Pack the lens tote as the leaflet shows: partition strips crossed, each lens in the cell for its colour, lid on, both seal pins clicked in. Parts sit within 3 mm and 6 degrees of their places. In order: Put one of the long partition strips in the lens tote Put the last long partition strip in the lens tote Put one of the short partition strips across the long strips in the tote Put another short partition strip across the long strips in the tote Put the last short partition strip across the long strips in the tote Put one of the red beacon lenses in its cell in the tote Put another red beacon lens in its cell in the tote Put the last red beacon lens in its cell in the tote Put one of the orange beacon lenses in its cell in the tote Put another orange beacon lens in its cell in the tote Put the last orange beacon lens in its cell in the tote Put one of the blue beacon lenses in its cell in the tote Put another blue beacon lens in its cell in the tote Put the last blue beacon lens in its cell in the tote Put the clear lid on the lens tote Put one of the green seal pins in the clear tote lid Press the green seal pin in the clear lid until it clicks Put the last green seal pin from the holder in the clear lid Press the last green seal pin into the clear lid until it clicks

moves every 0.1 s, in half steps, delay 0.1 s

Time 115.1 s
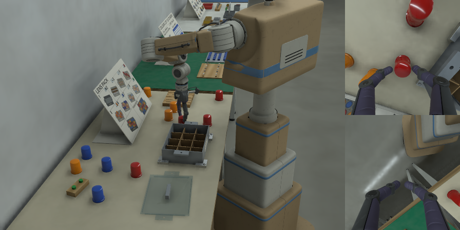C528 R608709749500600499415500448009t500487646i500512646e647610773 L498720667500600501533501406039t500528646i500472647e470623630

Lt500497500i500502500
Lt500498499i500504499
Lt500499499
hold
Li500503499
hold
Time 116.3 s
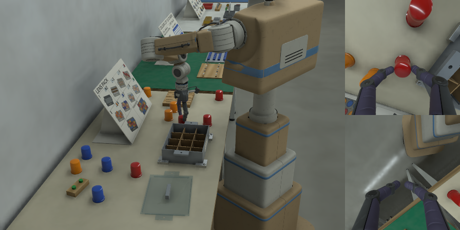C528 R608709749500600499415500448009t500487646i500512646e647610773 L498717667500600501533501406037t500527646i500474647e469621630

L499462497
L501474498
L501486498
L502494496498500499500
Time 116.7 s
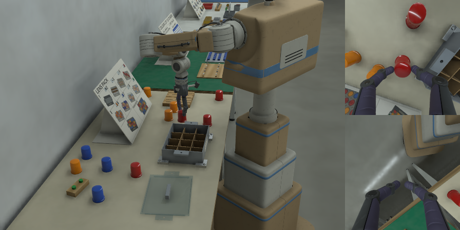C528 R608709749500600499415500448009t500487646i500512646e647610773 L498711667500600501533501406037t500527646i500474647e469618630

hold
hold
hold
L501476498e496478500
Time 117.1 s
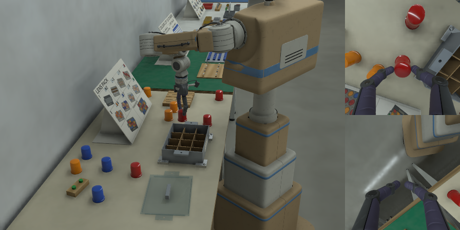C528 R608709749500600499415500448009t500487646i500512646e647610773 L498711667500600500533500406037t500527646i500474647e469618630

L501454498e495456504
L501448498e495446504
L501458498e498460504
L499474497e499476502
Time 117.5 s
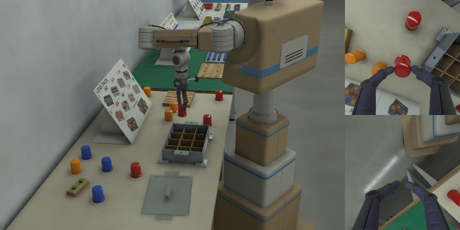C528 R608709749500600499415500448009t500487646i500512646e647610773 L498702667500600501533500405037t500527646i500474647e468609630

L499486497
hold
L501496498
hold
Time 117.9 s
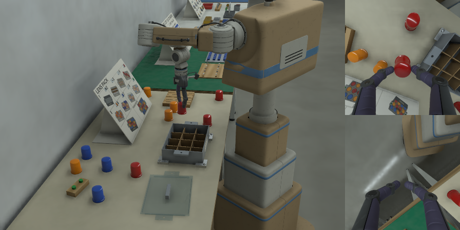C528 R608709749500600499414500448009t500487646i500512646e647610773 L498701667500600500533500406037t500527646i500474647e468608630

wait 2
B499493504
B497480512
B496466522
B495454530
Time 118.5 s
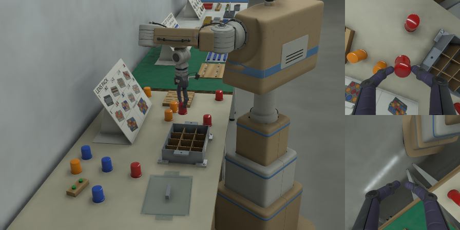C528 R609709752500600500416500446009t500487646i500512646e649610779 L501701667501600500535500406037t500527646i500474647e475608631

B494448535
B494443538
B494443538
B494449534
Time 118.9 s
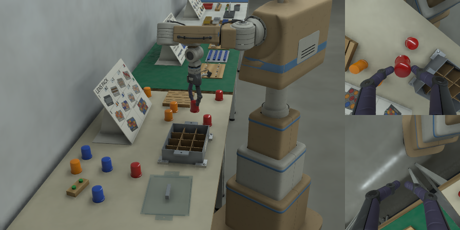C528 R617709767500600499421500438009t500487646i500512646e653610798 L518701672500600500544500410037t500527646i500474647e495608633

B495459527
B496470519
B498484510
hold
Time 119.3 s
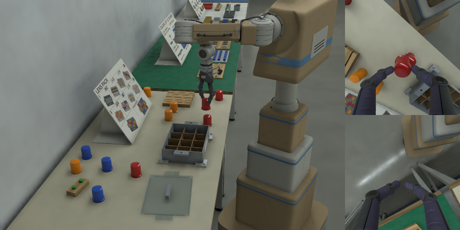C528 R621709778500600499426499433009t500487646i500512646e654610808 L529701677500600500550500413037t500527646i500474647e506608634

hold
hold
hold
R504498500 L493496474
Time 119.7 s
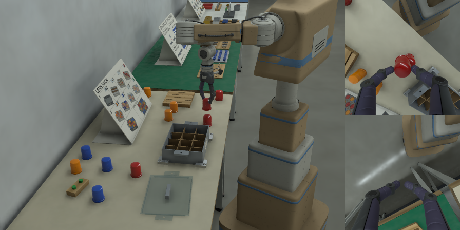C528 R620709778500600500426500433009t500487646i500512646e654610809 L528701676500600500550500414037t500527646i500474647e506608635

L479494442
L466494410500498500500
L461494394
L459494388
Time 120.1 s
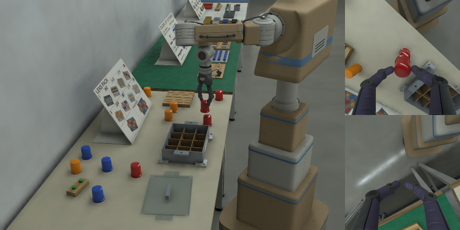C528 R620709778500600499426499433009t500487646i500512646e654610809 L523700664500600500551500414037t500527646i500474647e505607616

L458492386
L459492388500498500500e533492380
L457494388
L458494390
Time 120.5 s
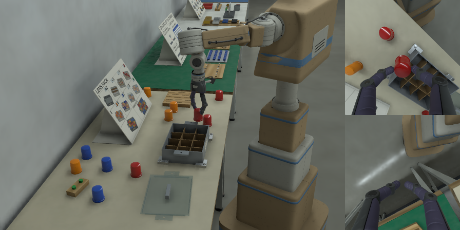C528 R620709778500600499426500433009t500487646i500512646e654610809 L514699641500600501552501414037t500527646i500474647e513606590

L459494388
L459492393499498502500
L465496407
L473502423
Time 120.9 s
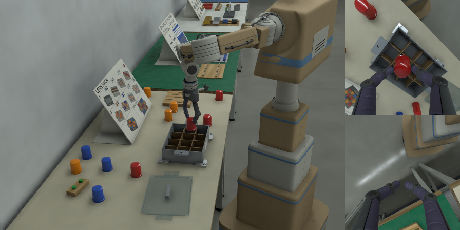C528 R620709777500600499426500433009t500487646i500512646e654610809 L505699619500600501552501415037t500527646i500474647e525608572

L479506440
L486510461
L494510481
L498506495
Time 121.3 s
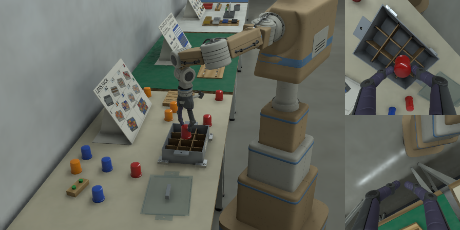C528 R620709777500600500426500433009t500487646i500512646e654610809 L501701608500600501552501415037t500527646i500474647e529608568

hold
hold
hold
hold
hold
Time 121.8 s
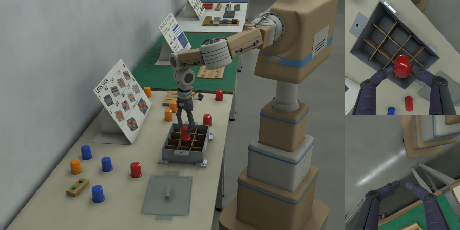C528 R620709777500600500426500433009t500487646i500512646e654610809 L501701607500600501552501415037t500527646i500474647e529608568

L505496503
hold
hold
hold
L503524499
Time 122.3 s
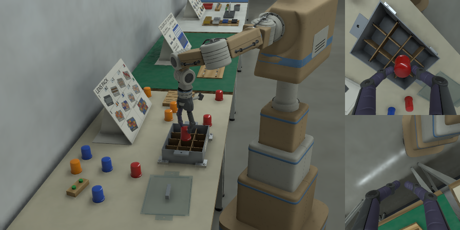C528 R620709777500600500426500433009t500487646i500512646e654610809 L501701608500600501552501415037t500527646i500474647e529608568

L502552501498498499500
L502564501
L500562500
L503546499
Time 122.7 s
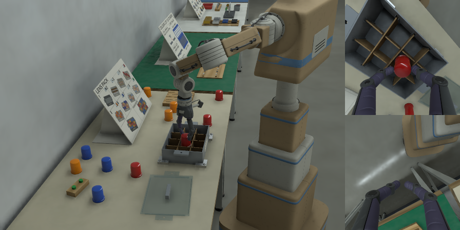C528 R620709778500600499426500433009t500487646i500512646e654610809 L501713608501600499553499415037t500527646i500474647e525610573

L504530497
L503512499
hold
hold
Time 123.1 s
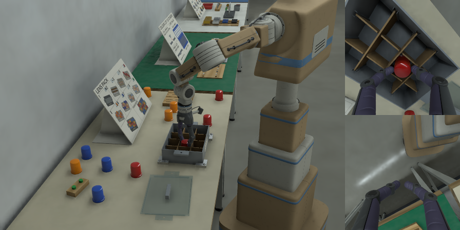C528 R620709778500600500426500433009t500487646i500512646e654610809 L501718608500600500553500415037t500527646i500474647e523612574

Li500502500
Lt500499500i500501500
Lt500501500i500499500
Lt500503500i500497500
hold
L504500500
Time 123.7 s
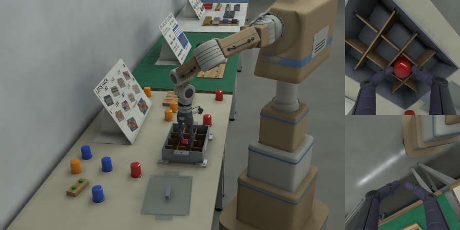C528 R620709778500600500426500433009t500487646i500512646e654610809 L501718608500600500553500415038t500527645i500473646e523612574

hold
Lt500503500i500497500
Lt500504501
Li500496501
L504494502t500505501
L504470505500502500500i500495501
L509446514502506501500t500505501
L518438543504518502500t500501500i500499500
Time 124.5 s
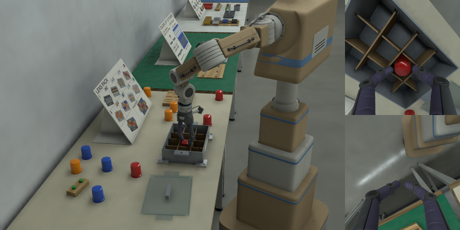C528 R620709777500600500426500433009t500487646i500512646e654610809 L501715608500600500552500415046t500531646i500470647e525610572

L529446574505530503500t500499500i500501500
L538468601507538504500t500498500i500502500
L540490609509542505500t500498500
L545502613509544505500e448502570
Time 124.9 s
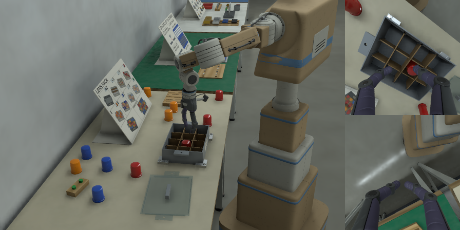C528 R620709778500600500426500433009t500487646i500512646e654610809 L507706624498600504533505406045t500531646i500470647e520610578

L544504611508544506500e448504579
L544504611510544507500e452506588
L544504611510544507500
L544504611509544509500
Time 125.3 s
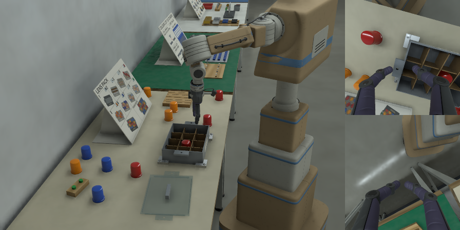C528 R620709778500600500426500433009t500487646i500512646e654610809 L515708647496599511502511401043t500530646i500470647e510611596

L544504611509544509500
L542504610508542511500
L543504608508542511500
R501498498 L544504611508542511500e498514616
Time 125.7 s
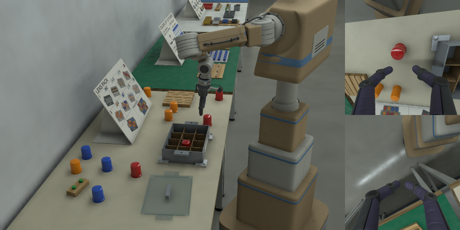C528 R620709778500600500426500433009t500487646i500512646e654610809 L524709670493598518471515405043t500530646i500470647e506615619

L544504611509542514500e507510616
L542504610508542515500
L543504608506542514500
L543504608506542514500
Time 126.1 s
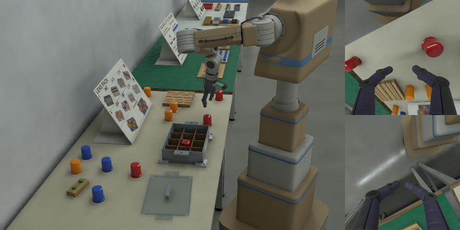C528 R620709778500600499426500433009t500487646i500512646e654610809 L532711693491596525443515419043t500530646i500470647e509618642

L543504608508542515500
L542504610507542517500e544506593
L541504607507542517500e552502590
L540504602505540516500
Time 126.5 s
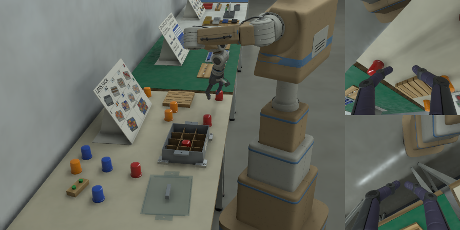C528 R620709778500600499426500433009t500487646i500512646e654610809 L541712717489594531420510441043t500530646i500470647e518619662

L534502590505534516500
L530502577504528513500
L524500562505524512500
L515500540504516509500
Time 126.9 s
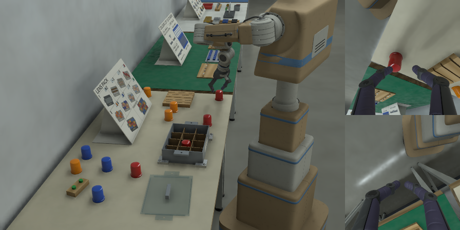C528 R620709778500600499426500433009t500487646i500512646e654610809 L548713735487592536408503461043t500530646i500470647e528621674

L510498523503510506500
L504498509
L502498501500502500500
hold
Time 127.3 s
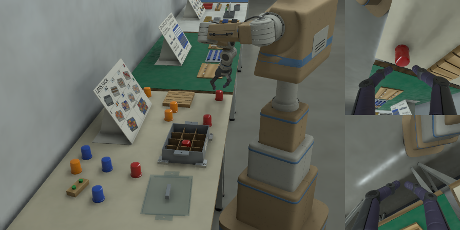C528 R620709778500600499426500433009t500487646i500512646e654610809 L550713740486591538406500467043t500530646i500470647e530621676

hold
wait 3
L498498495
L497498494
hold
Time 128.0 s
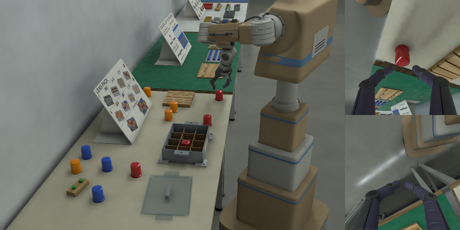C528 R620709778500600499426500433009t500487646i500512646e654610809 L550714740487591538406500467043t500530646i500470647e530621675

hold
hold
L502514496t500502500i500498500
L502530496502500501500
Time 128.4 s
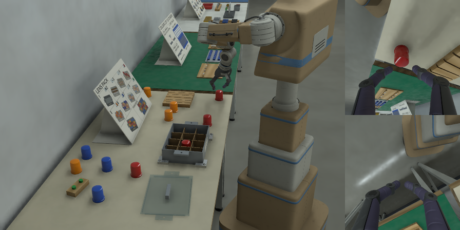C528 R620709778500600499426500433009t500487646i500512646e654610809 L549715740487592538406500467044t500530646i500470647e530622675

L502530496t500502500
L502518496
L502506496
hold
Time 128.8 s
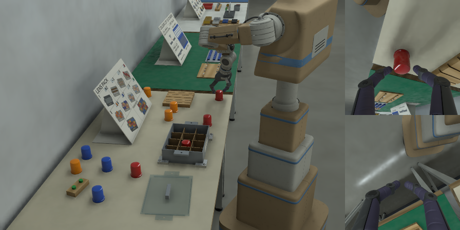C528 R620709778500600499426500433009t500487646i500512646e654610809 L550720739486591539406500467047t500532646i500469647e531625675

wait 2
Lt500495500i500506500
hold
Lt500495500
Lt500494500i500506500
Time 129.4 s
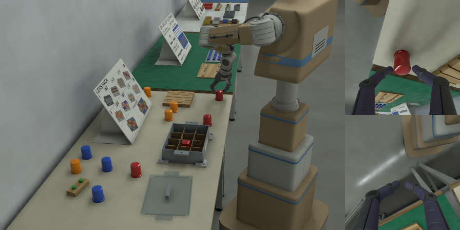C528 R620709778500600499426500433009t500487646i500512646e654610809 L550720739486591539406500467039t500528646i500473647e531625675

Lt500498499i500503499
Li500503499
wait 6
L501490498
L501478498e498482504
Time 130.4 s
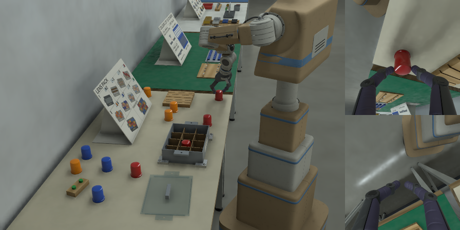C528 R620709778500600499426500433009t500487646i500512646e654610809 L550720739486591539406500467038t500528646i500474647e531625675

L499466497
L500458496
L502464496
L501474498
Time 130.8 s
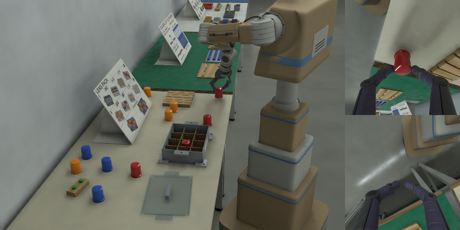C528 R620709778500600499426500433009t500487646i500512646e654610809 L550713739486591539406500467038t500528646i500474647e530620675

L501488498
L499494497
hold
hold
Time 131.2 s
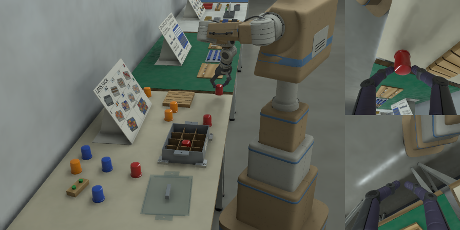C528 R620709778500600499426500433009t500487646i500512646e654610809 L550711739486591539406500467038t500528646i500474647e529619675

hold
L493482478499494497500
L483468455497486496500
L469470425493474496500
L458482404491466495500e460482459
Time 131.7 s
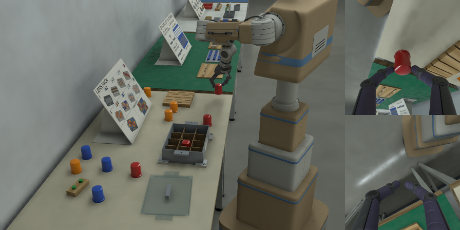C528 R620709778500600499426499433009t500487646i500512646e654610809 L547707734485592537408501461038t500528646i500474647e525616671

L452488389491460495500e460486452
L453492387490460497500e462490451
L453492387489458499500e466490453
L453490390491460500500e469484452
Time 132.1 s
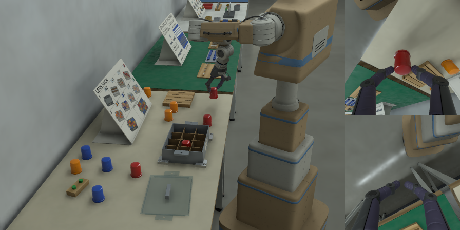C528 R620709778500600499426500433009t500487646i500512646e654610809 L538705713479594527422500438038t500528646i500474647e516614661

L453490387491458500500e471468456
L453492387493458501500e475470453
L453492387492458503500e476466456
L452490389494458503500e480468451
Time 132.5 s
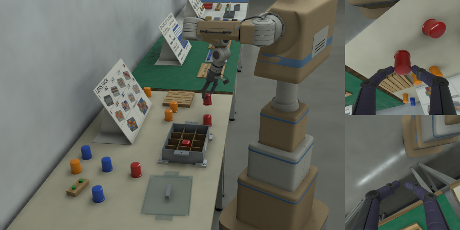C528 R620709778500600499426499433009t500487646i500512646e654610809 L528704690473595515443497418038t500528646i500474647e511608651

L453490387494458503500e479472444
L453492390495460506500e479486440
L453490390495460506500e481486436
L452490389495460509500
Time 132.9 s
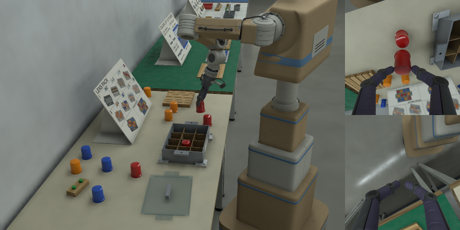C528 R620709778500600499426500433009t500487646i500512646e654610809 L518702668467594504468493405038t500528646i500474647e507604638

L453492387497460510500
L454490393499460511500
L455492391498460512500
L453490390498460512500
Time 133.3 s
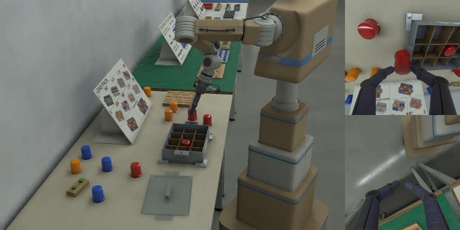C528 R620709778500600499426500433009t500487646i500512646e654610809 L508701645462592492497490400038t500528646i500474647e505603620

L453490390499462515500
L454490393499462515500
L453492390501462516500
L454490393500464518500
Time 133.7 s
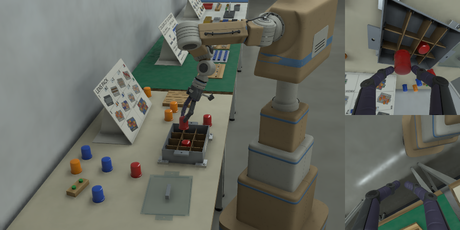C528 R620709778500600499426500433009t500487646i500512646e654610809 L498699623457588481525491404038t500528646i500474647e509603599

L458492399501466519500
L463492411502470517500
L472500429502476514500
L478506446501482512500e528520458
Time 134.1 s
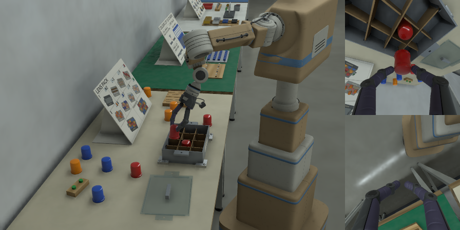C528 R620709777500600499426500433009t500487646i500512646e654610809 L489698603453584472547497412038t500528646i500474647e517606581

L487512468e516518477
L494512486498496504500e505516494
Le498510504
L504500500
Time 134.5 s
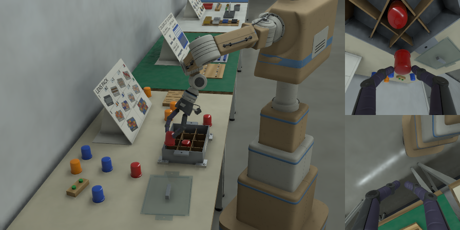C528 R620709778500600500426500433009t500487646i500512646e654610809 L486701597452582468553498415038t500528646i500474647e520609579

hold
hold
hold
hold
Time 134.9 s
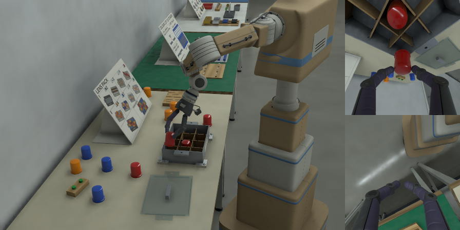C528 R620709777500600500426500433009t500487646i500512646e654610809 L486701597451581468553498415038t500528646i500474647e520609578

L504496502
L505496503
hold
L504498502
hold
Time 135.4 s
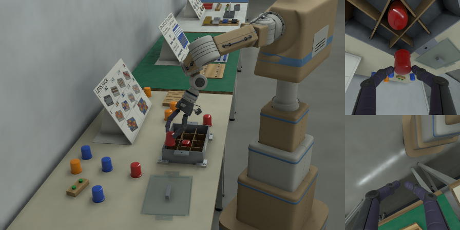C528 R620709778500600500426500433009t500487646i500512646e654610809 L486701598451581468553499415038t500528646i500474647e519609579

hold
L504524502502500501500
L503550504504502500500e499522506
L502562501e501532507
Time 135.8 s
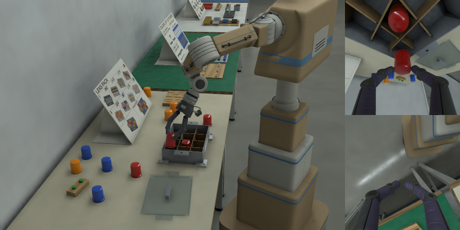C528 R620709778500600500426500433009t500487646i500512646e654610809 L487706598451582469553499415038t500528646i500474647e519611580

L501560498e502534505
L502546496e501524507
L502530496e502516505
L503514499e503510504
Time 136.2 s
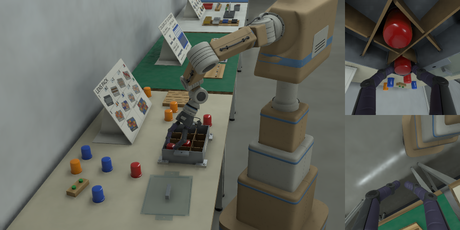C528 R620709777500600500426500433009t500487646i500512646e654610809 L486717598451582470552500415038t500528646i500474647e518617581

hold
hold
hold
Lt500499500i500502500
Lt500501500i500501500
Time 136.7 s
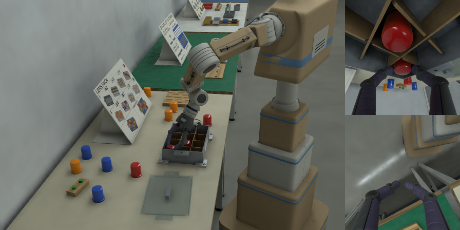C528 R620709778500600500426500433009t500487646i500512646e654610809 L486718598451582470552500415037t500527646i500473647e519617581

Lt500502500i500498500
Lt500503500i500497500
hold
hold
hold
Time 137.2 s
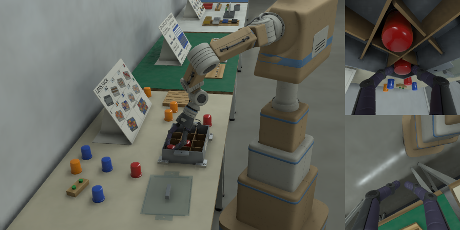C528 R620709778500600500426500433009t500487646i500512646e654610809 L486718598451582470552500415039t500528645i500473647e519617581

Lt500503500i500497500
Lt500504500
Lt500504501i500496501
L501484498t500504501i500496501
L497456496t500505501
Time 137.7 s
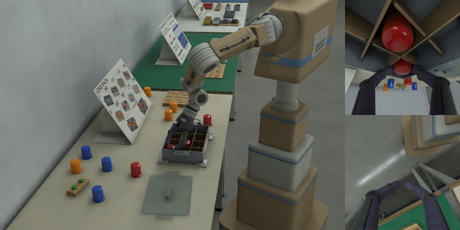C528 R620709778500600500426500433009t500487646i500512646e654610809 L486718598451582470552500415040t500529645i500472646e519617580

L477448479500508496500i500498500
L446464452501520489500t500502501
L421488432504530484500t500498500i500501499
L410500426506534485500
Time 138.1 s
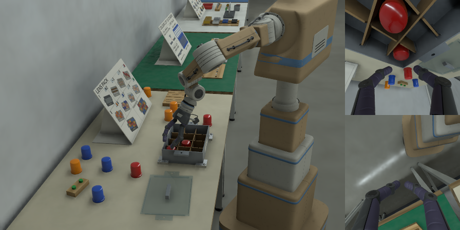C528 R620709778500600499426500433009t500487646i500512646e654610809 L479710592453585475545498411048t500533646i500469647e528611569

L408506425506536488500i500501500
L410508426506536489500
L421504434506534492500
L436502446505528494500
